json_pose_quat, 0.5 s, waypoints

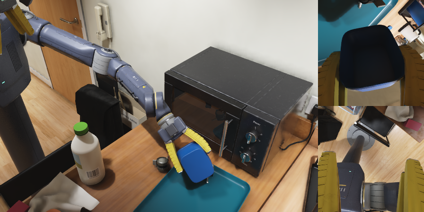R 311 -191 1398, 0 0 -100, -11 -99 0, 110. L 872 -234 1039, 67 -55 -50, 74 44 51, 90. Camera 861 -839 1738, -14 78 -62, 99 17 -1
{"right": {"position": [0.311, -0.191, 1.398], "rotation": [0.001, -0.998, 0.057, 0.001], "gripper": 0.110}, "left": {"position": [0.872, -0.234, 1.039], "rotation": [0.500, 0.529, 0.685, -0.015], "gripper": 0.090}}

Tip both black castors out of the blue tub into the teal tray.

{"left": {"position": [0.873, -0.234, 1.039], "gripper": 0.086}}
